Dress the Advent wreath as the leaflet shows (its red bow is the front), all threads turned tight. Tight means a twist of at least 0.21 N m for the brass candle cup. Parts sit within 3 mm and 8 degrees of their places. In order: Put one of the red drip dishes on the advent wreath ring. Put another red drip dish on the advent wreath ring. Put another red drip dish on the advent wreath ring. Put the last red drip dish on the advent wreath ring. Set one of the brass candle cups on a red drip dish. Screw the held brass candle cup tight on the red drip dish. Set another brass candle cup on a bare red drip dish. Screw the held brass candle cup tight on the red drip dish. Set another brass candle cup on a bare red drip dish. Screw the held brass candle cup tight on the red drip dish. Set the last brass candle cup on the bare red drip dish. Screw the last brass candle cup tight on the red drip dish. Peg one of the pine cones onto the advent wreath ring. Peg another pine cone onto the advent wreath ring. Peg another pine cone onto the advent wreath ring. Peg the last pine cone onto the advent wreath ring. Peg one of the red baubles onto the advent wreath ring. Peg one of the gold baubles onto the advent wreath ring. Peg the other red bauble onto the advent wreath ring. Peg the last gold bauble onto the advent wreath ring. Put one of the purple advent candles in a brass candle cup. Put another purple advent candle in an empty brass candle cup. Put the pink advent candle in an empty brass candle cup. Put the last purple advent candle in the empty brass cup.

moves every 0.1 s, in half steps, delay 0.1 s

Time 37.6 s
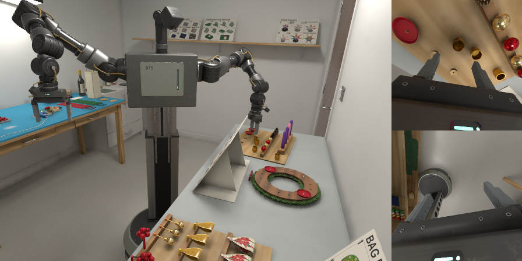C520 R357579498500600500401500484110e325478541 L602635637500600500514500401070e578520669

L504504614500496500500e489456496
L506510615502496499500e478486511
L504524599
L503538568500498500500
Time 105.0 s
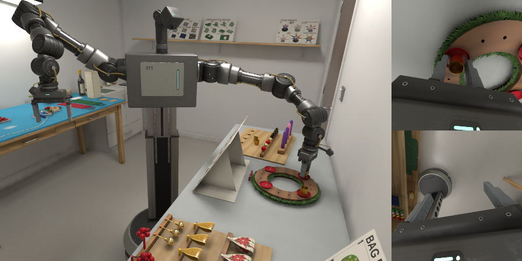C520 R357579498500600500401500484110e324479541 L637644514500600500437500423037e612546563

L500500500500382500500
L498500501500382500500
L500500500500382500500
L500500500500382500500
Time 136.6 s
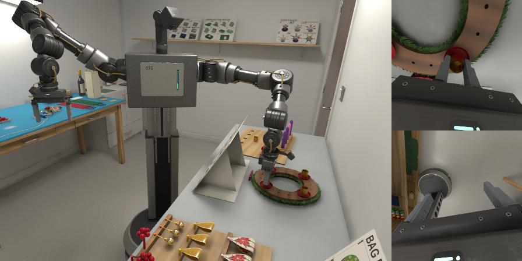C520 R357579498500600500401500484110e325479541 L585644494500600500447500415028e602539541

L500504500500612500500
L500504500500612500500
L500504500500612500500e500504500
L499504498500614500500
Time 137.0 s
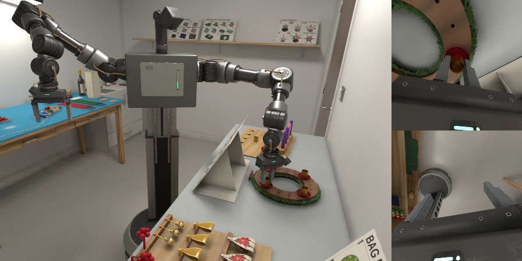C520 R357579498500600500401500484110e325479541 L585644494500600500403500476028e602537540

L499504498500614500500e500508500
L500504500500614500500
L500502500500614500500e500504497
L500502500500612500500e501506502
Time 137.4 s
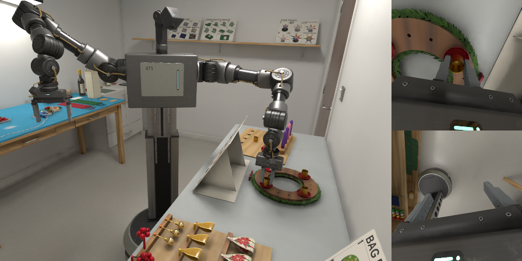C520 R357579498500600500401500484110e325479541 L585644494500600500415500552028e602538540

L500502500500612500500
L500502500500612500500
L499502498500612500500
L499504498500604500510
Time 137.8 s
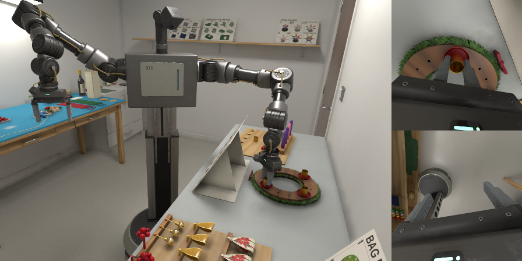C520 R357579498500600500401500484110e325479541 L585644494500600500486500599028e601537539

L499502498500570500509
hold
hold
hold
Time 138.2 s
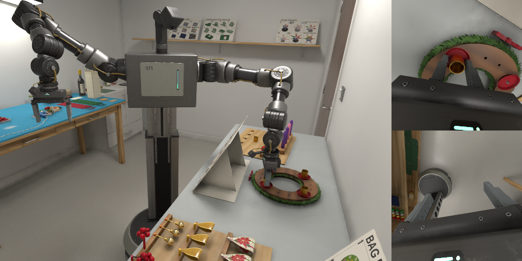C520 R357580498500600500401500484110e325479541 L585644494500600500517500599037e601535539

L501500502
hold
hold
hold
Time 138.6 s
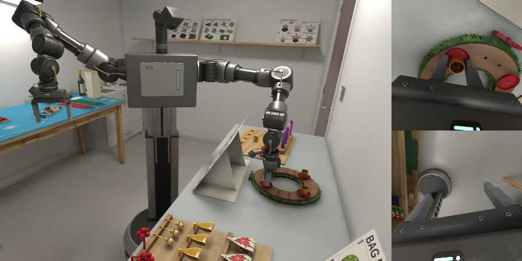C520 R357579498500600500401500484110e325479541 L585644494500600500516500599037e601536539

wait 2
L500500500500454500500
L500500500500408500500
L500500500500386500500e505514506
L500500500500384500500
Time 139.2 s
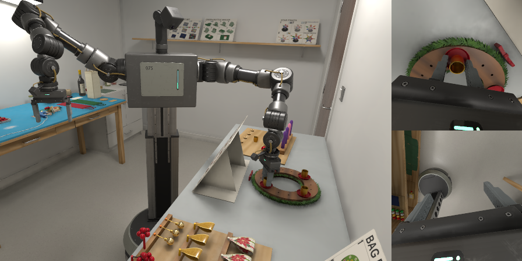C520 R357579498500600500401500484110e325479541 L585644494500600500476500597037e601537540

L500500500499382498500
L501500502500382500500
L498498501500382500500
L500500500500382500500e503510508
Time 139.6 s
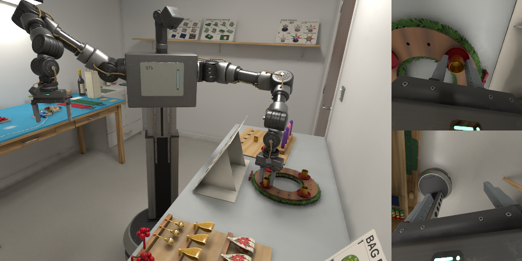C520 R357580498500600500401500484110e325478541 L585644494500600500413500549037e603540541

L500500500500382500500
L500500500500380500500
L500500500500380500500
L500502500500382500500
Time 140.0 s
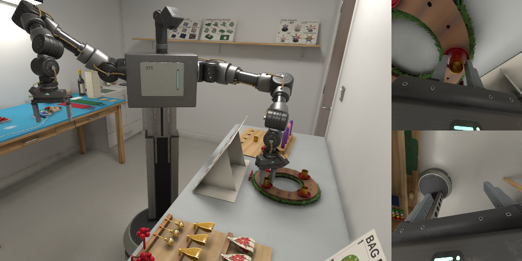C520 R357579498500600500401500484110e325478541 L585644494500600500405500468037e603543543

L500500500500384500500
L498500501500384500500e500510500
L500500500500382500500
L499500498500382500500
